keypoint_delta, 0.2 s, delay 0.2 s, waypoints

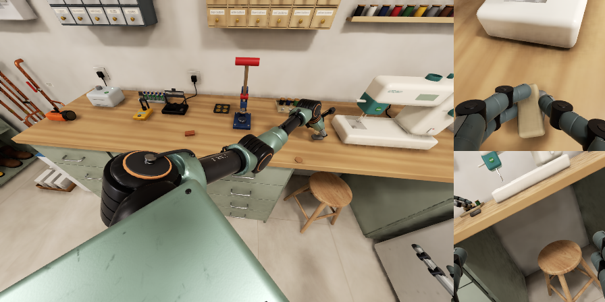R 611 538 69, 24 15 96, 88 38 -28, 126, tips 0 -75 146, 12 74 147, -12 74 147. L 470 481 596, 65 70 29, 20 21 -96, 13, tips 0 18 145, 12 -6 147, -12 -18 146. Camera 1452, 0 73 69, 100 0 0

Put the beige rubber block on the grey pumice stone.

R499500500500500500501499500 L506520502497497512503503488t500494498i500501500m500509497
